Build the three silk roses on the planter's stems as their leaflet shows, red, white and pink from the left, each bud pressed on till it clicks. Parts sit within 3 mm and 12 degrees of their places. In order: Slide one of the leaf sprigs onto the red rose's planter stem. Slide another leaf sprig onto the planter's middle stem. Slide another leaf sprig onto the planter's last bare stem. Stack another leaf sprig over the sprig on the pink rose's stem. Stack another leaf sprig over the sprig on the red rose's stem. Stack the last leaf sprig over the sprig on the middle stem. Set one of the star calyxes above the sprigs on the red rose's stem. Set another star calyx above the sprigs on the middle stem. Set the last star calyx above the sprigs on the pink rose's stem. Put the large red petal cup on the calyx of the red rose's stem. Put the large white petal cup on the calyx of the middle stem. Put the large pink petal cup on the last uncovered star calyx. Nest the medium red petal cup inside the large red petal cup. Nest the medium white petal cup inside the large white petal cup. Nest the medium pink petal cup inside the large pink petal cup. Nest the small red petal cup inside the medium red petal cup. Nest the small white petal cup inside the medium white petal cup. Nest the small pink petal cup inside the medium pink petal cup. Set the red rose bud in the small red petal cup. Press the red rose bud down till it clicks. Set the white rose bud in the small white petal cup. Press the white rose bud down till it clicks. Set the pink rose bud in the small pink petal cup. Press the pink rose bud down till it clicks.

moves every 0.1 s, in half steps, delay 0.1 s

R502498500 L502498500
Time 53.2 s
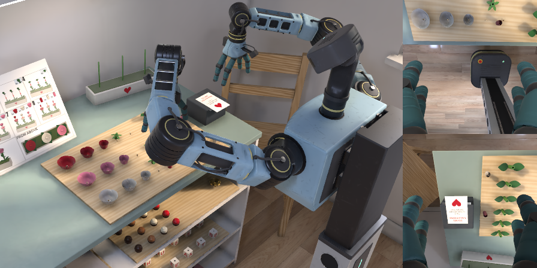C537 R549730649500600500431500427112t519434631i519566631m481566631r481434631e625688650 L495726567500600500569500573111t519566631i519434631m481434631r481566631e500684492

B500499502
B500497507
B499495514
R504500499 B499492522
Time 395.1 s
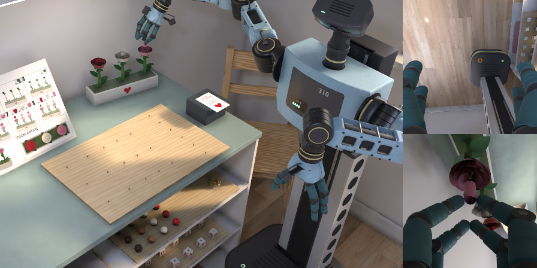C537 R464742728453587483531499405014t519486631i519516632m481507631r481493631e558689704 L582721489500600500435500576111t519566631i519434631m481434631r481566631e657679486

R504514499498500498500
R502516500
R502516500
R502516500
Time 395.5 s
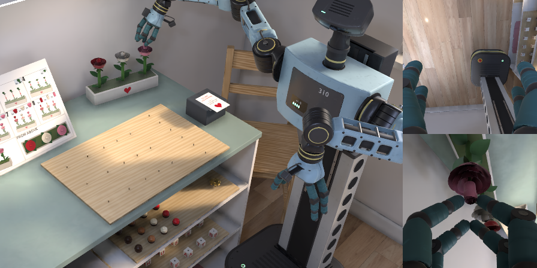C537 R464745728454587482531497405014t519486631i519516632m481507631r481493631e558690704 L582721489500600500435500576111t519566631i519434631m481434631r481566631e657679486

R504512499
R504508499
hold
hold
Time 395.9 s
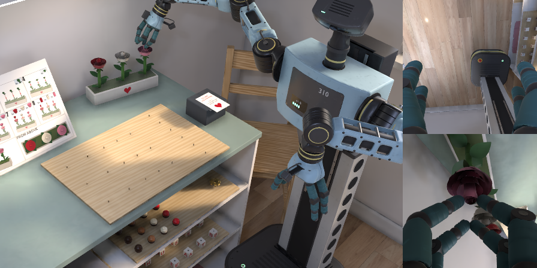C537 R464747728454587482531497405014t519486631i519516632m481507631r481493631e558690704 L582721489500600500435500576111t519566631i519434631m481434631r481566631e657679486

hold
Rt500502500i500496499
Rt500501500i500499500m500499500r500501500
Rt500499500i500501500m500501500r500499500
Rt500497500i500503500m500503500r500497500
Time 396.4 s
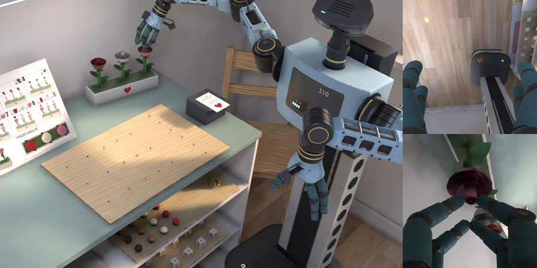C537 R464747728454587482531497405015t519485632i519517632m481507631r481493631e558691704 L582721489500600500435500576111t519566631i519434631m481434631r481566631e657679486

Rt500495500i500505500m500506500r500494500
Rt500493499i500506499m500512500r500488500
Rt500497499i500502499
Rt500499500
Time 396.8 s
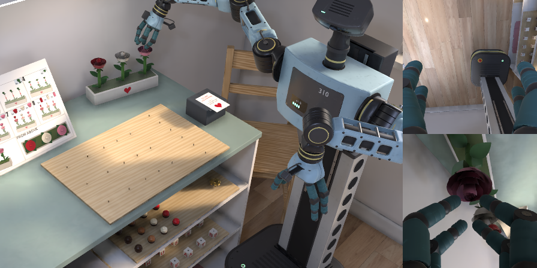C537 R464747728454587482531497405024t519480631i519521632m481513631r481487631e558691704 L582721489500600500435500576111t519566631i519434631m481434631r481566631e657679486

Rm500504500
hold
Rr500499500
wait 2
R502492500
R502484502
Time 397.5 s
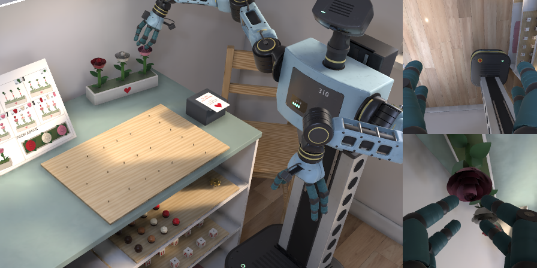C537 R464747728454587482531497405026t519479631i519521631m481521631r481479631e558691704 L582721489500600500435500576111t519566631i519434631m481434631r481566631e657679486

R500478512502500502500
R497478521
R496484525504500501500
R495490523
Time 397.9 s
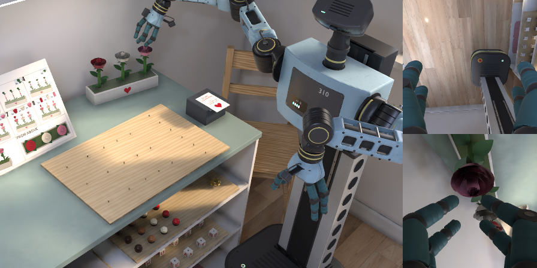C537 R463744730453587483531498405026t519479631i519521631m481521631r481479631e556690703 L582721489500600500435500576111t519566631i519434631m481434631r481566631e657679486

R498494514502500502500
R501496508
hold
hold
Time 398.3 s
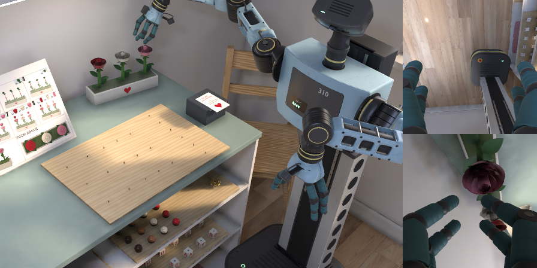C537 R463743733453587484532499405026t519479631i519521631m481521631r481479631e555691703 L582721489500600500435500576111t519566631i519434631m481434631r481566631e657679486

hold
hold
R502502500
R502506500500500502500
R502510500
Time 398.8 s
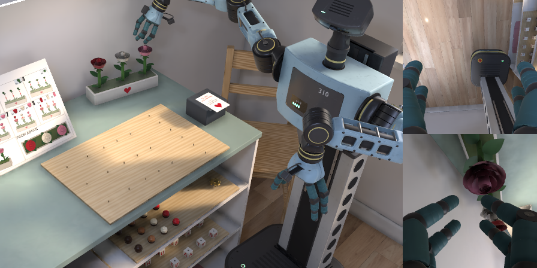C537 R463744733453587484531500405026t519479631i519521631m481521631r481479631e555691703 L582721489500600500435500576111t519566631i519434631m481434631r481566631e657679486

R502512500
R500514500
R500514500
R498518502
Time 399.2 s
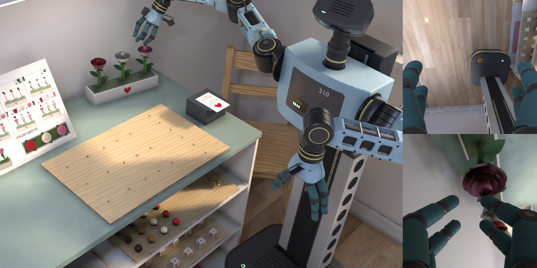C537 R463745733452586484531500405024t519479631i519520630m481521631r481479631e554692703 L582721488500600500435500576111t519566631i519434631m481434631r481566631e657679486

R496522503
R495522505
R495522507i500502503
R495522507i500503503
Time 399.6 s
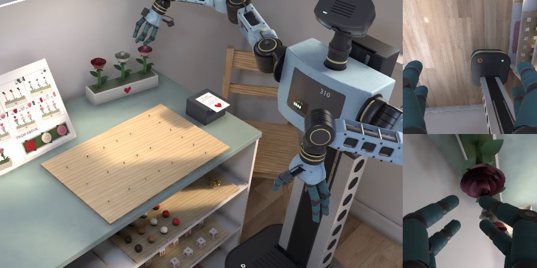C537 R462746732452586484531499405023t519479631i519519629m481521631r481479631e554692703 L582721488500600500435500576111t519566631i519434631m481434631r481566631e657679486

Ri500503504
Ri500504504
hold
R495518507i500505504
R497512507i500506504
R499504506
